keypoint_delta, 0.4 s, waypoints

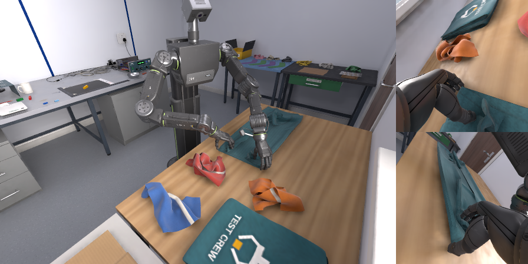R 124 617 809, 8 100 2, 98 -9 18, 57, tips 12 4 105, 18 74 105, 3 74 105, -11 75 102, -22 74 92. L 273 617 675, -3 100 8, -26 -9 96, 57, tips 12 -4 104, 18 -74 105, 3 -74 105, -10 -74 102, -23 -76 91. Base. Camera 1412, -1 54 84, 100 3 0

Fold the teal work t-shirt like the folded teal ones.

R500501499504499502495500500t501503500i500497500m500498500r500498500l499500500 L500501500502501496499500504t500497500i500502500m501502500r500502500l500502500 B500500500
